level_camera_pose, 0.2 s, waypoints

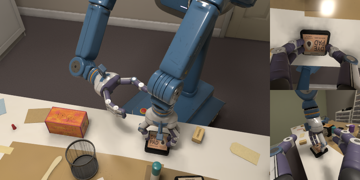R 1 540 480, 76 0 -65, -64 13 -76, 94, tips 0 -56 146, 12 55 147, -12 55 147. L 83 650 415, 1 100 0, -98 1 19, 53, tips 0 35 146, 12 -34 147, -12 -34 147. Camera 684, 1 72 70, 100 -1 0
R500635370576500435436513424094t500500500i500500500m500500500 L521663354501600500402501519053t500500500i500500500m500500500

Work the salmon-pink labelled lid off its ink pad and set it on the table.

Rt500500501 L521663354501600500402501521032t500477494i500516496m500516496
